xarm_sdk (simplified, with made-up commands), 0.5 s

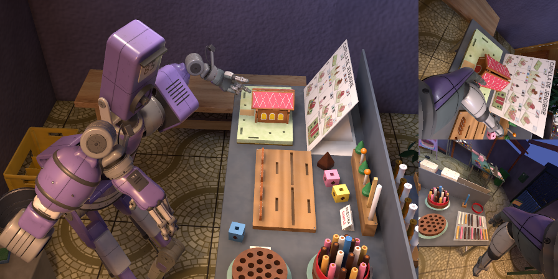R 418 -270 1284, 0 0 -100, 100 0 0, 96, tips 15 -12 123, 21 106 124, 4 106 125, -13 107 122. L 153 585 1019, 97 20 -12, 21 -53 82, 72, tips 15 12 123, 15 -106 124, 6 -44 74, -10 -40 66. Base. Camera 966 -793 2171, -44 60 -66, 82 57 -3
right.set_servo_cartesian([418.4, -270.3, 1283.7, -180.0, 0.0, 89.9])
right.set_gripper_position(850)
right.move_thumb(15.0, -12.0, 123.1)
right.move_index(21.1, 105.6, 124.2)
right.move_middle(4.0, 106.3, 125.3)
right.move_ring(-12.5, 106.7, 121.6)
left.set_servo_cartesian([152.6, 585.1, 1019.1, 98.1, -34.0, 96.8])
left.set_gripper_position(637)
left.move_thumb(14.8, 12.4, 122.9)
left.move_index(15.4, -105.7, 123.7)
left.move_middle(5.9, -43.5, 74.4)
left.move_ring(-9.9, -39.9, 66.0)
base.move(0.0, 0.0, 0.0)

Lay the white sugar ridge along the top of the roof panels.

right.set_servo_cartesian([416.9, -269.3, 1284.5, -180.0, 0.0, 89.9])
left.set_servo_cartesian([151.6, 585.8, 1018.9, 98.1, -33.9, 96.9])
left.set_gripper_position(636)
left.move_thumb(14.9, 12.6, 123.2)
left.move_index(14.8, -106.1, 123.1)
left.move_middle(5.8, -43.1, 74.5)
left.move_ring(-9.9, -40.2, 65.3)
base.move(27.1, -22.7, 0.0)
